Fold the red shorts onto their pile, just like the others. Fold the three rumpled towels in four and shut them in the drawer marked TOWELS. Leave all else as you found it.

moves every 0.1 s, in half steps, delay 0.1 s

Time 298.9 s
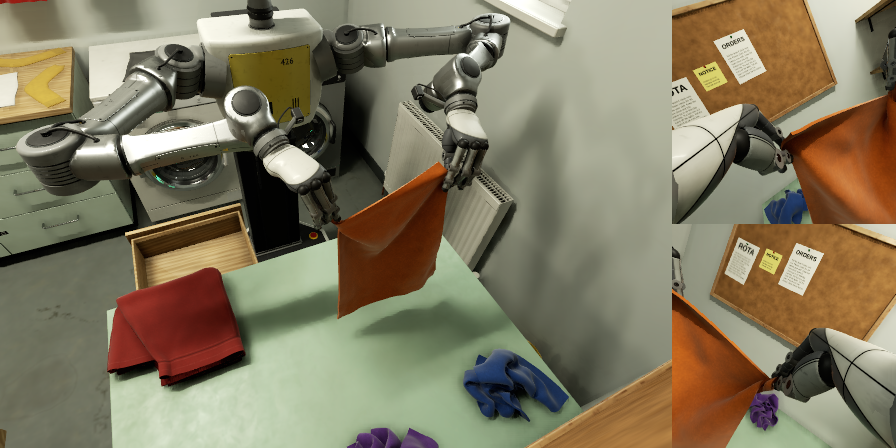C549 R500623365540588473551455427000t518547634i527557637m506546631r489551631e380609383 L562623391488587453483545588000t519449633i527440637m505459630r489449632e606599516

Rt505539477 Lt505464478
Rt505539477 Lt505464478
Rt505539477 Lt505464478
Rt505539477 Lt505464478
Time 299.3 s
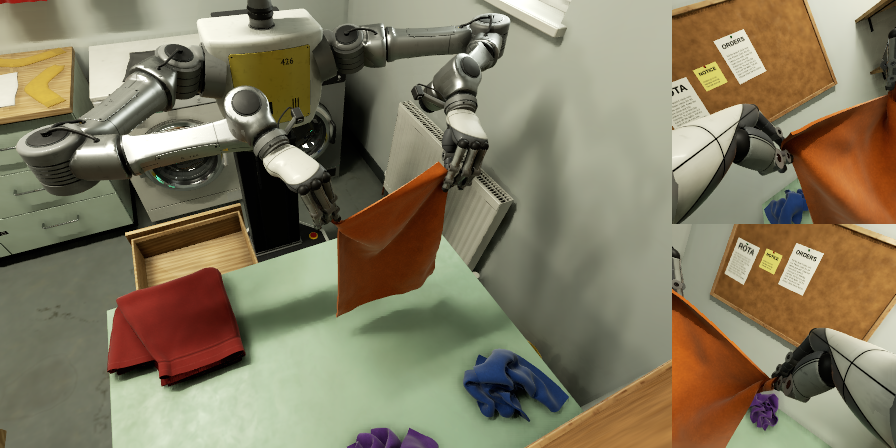C549 R500623365540588473551455427000t518547634i527557637m506546631r489551631e380609383 L562623391488587453483545588000t519449633i527440637m505459630r489449632e606599516

Rt505539477 Lt505464478
Rt505539477 Lt505464478
Rt505539477 Lt505464478
Rt505539477 Lt505464478
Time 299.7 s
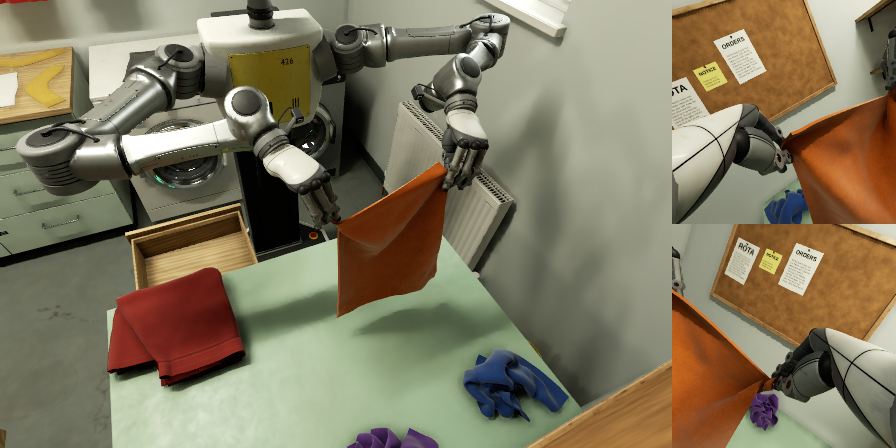C549 R500623365540588473551455427000t518547634i527557637m506546631r489551631e380609383 L562623391488587453483545588000t519449633i527440637m505459630r489449632e606599516

Rt505539477 Lt505464478
Rt505539477 Lt505464478
Rt505539477 Lt505464478
Rt505539477 Lt505464478
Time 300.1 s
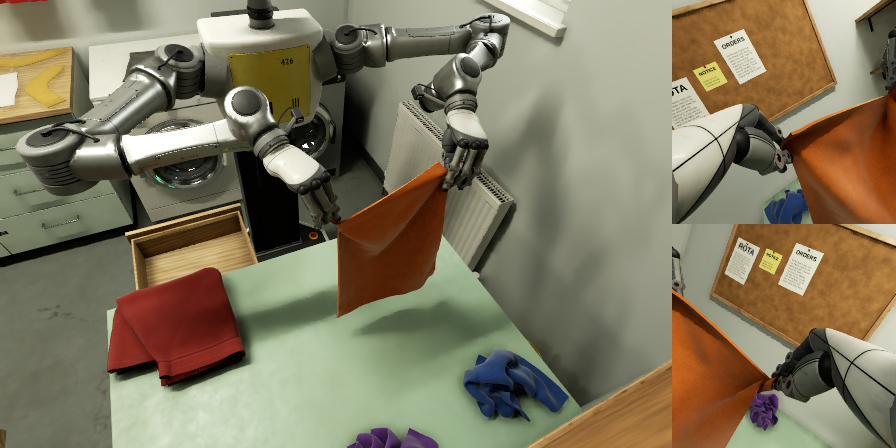C549 R500623365540588473551455427000t518547634i527557637m506546631r489551631e380609383 L562623391488587453483545588000t519449633i527440637m505459630r489449632e606599516

Rt505539477 Lt505464478
R496498503t505539477 L496498503t505464478
R493502507t505539477 L496506509t505464478
R490506512t505539477 L492516514500498500500t505464478
R487514519500502502500t505539477 L490528520502498500500t505464478
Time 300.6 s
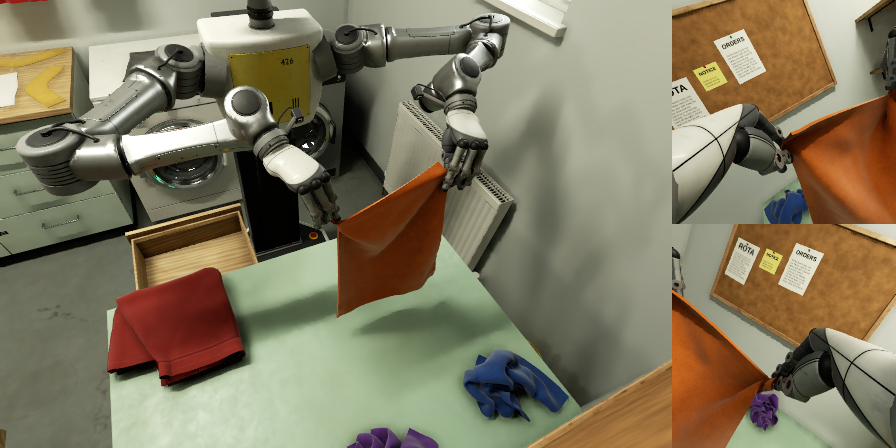C549 R500623365540588473551455427000t518547634i527557637m506546631r489551631e380609383 L561624391488587453483545588000t519449633i527440637m505459630r489449632e606600516

R487520525502502502500t505539477e496504501 L489534525502498498500t505464478
R485526527502502502500t505539477 L487540529502496498500t505464478
R483528530502502502500t505539477 L488544531504496499500t505464478
R483532530502502502500t505539477 L486546531504498499500t505464478
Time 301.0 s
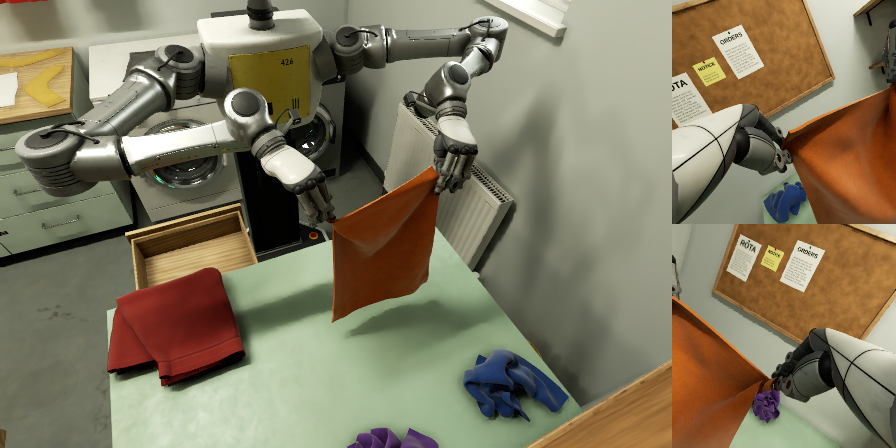C549 R498628370539588474551456426000t518547634i527557637m506546631r489551631e379610384 L560631396490588453482545588000t519449633i527440637m505459630r489449632e607603518

R483536528502504502500t505539477 L485546529504498497500t505464478
R485540527t505539477 L487546529504496497500t505464478
R487540527502502502500t505539477 L487546527t505464478
R489544527t505539477 L487546525502498500500t505464478
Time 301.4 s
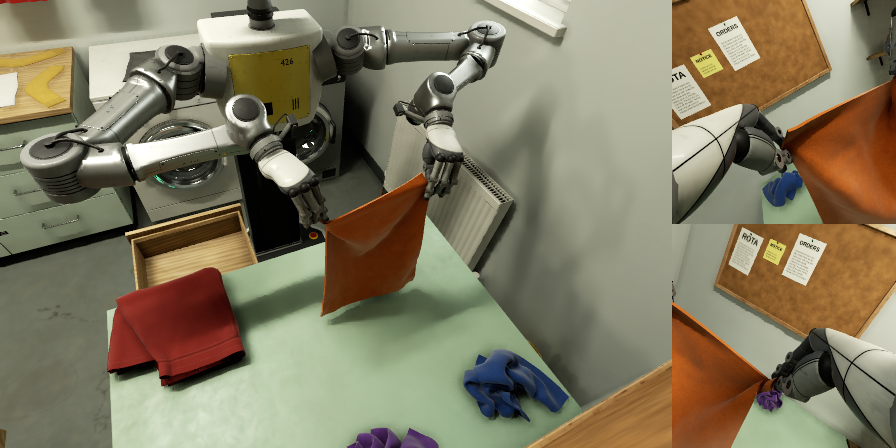C549 R495635375538589474549457424000t518547634i527557637m506546631r489551631e378616384 L557641402492589455480543588000t519449633i527440637m505459630r489449632e607607521

R490544520t505539477 L488544521t505464478e503522504
R495544505502500502500t505539477 L497542505504500501500t505464478
R502538487505500503500t505539477 L504538487t505464477
R511538471t505539477e502512500 L511536471506500501500t505464478
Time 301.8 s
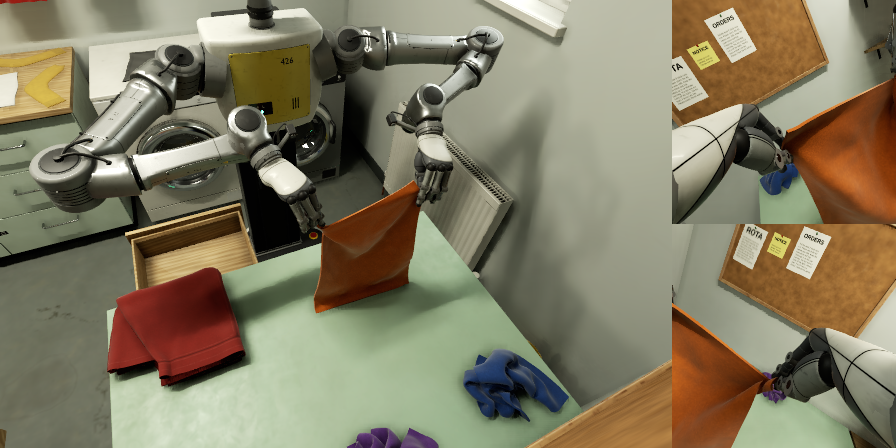C549 R493644379537590475549458424000t518547634i527557637m506546631r489551631e377622384 L556651406492590456480542589000t519449633i527440637m505459630r489449632e607612522

R515534460504500501500t505539477e508512500 L515534462506500501500t505464478
R517530454504500501500t505539477e512514500 L517530454504500501500t505464478
R519528449505500503500t505539477e512510498 L519528449504500501500t505464478
R520528447t505539477 L521528449t505464478
